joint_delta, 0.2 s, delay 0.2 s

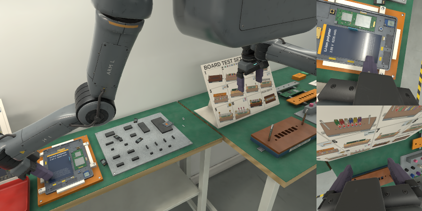R joints -35 10 8 135 3 -100 -1, 238 -351 175, 1 -20 -98, -4 -98 20, 94. L joints 19 11 80 58 -45 -104 -119, 296 536 32, 0 -47 -88, -100 -1 0, 0. Torso joints 598. Base. Camera -362 405 587, 78 -38 -49, -46 -89 -6

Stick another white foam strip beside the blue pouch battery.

L496504494490503510501500 B500500500
